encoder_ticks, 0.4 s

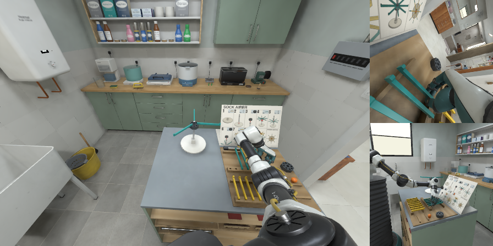R joints 24 43 49 1 -104 82, 270 -666 44, -35 20 -91, -48 -87 0, 6, tips 15 34 125, 24 54 126, 6 55 126, -10 40 66, -22 39 59. Torso joints 455. Base. Camera 69 -44 692, 72 -34 -60, -43 -90 0
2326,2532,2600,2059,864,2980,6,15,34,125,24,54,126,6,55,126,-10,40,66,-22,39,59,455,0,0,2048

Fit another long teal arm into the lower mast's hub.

2314,2549,2647,2076,826,2977,0,16,44,122,23,50,124,6,51,123,-10,40,62,-20,39,55,455,0,0,2048
